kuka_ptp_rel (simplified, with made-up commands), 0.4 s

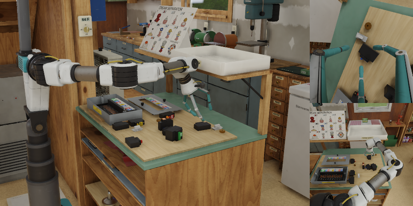R joints 99 58 -97 76 -99 63 27, 732 -396 959, 47 -5 -88, -88 10 -47, 82, tips 0 -48 200, 41 24 200, -41 23 200. Torso joints 333. Base. Camera -300 -1802 1558, 46 84 -30, 88 -48 -1

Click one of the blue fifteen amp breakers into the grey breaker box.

PTP_REL {A1 -1.19, A2 -0.48, A3 -0.20, A4 -0.80, A5 -0.23, A6 -1.33, A7 -0.03}
GRIP(82.3)
